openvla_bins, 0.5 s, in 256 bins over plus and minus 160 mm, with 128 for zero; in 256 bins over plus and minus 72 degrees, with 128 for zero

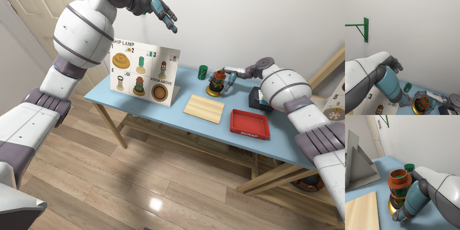R 279 -183 817, -59 64 49, -40 -76 52, 96, tips 21 0 153, 33 116 155, 9 116 155. L 2 -393 562, 77 38 52, 3 78 -62, 95, tips 21 0 153, 29 -115 155, 6 -115 155. Base. Camera 569, 0 -62 -78

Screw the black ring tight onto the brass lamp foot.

128 128 128 128 120 118 205 128 128 128 128 128 128 128 128 128 128 128 128 128 128 128 203 128 128 128 128 128 128 128 128 128 128 128 128
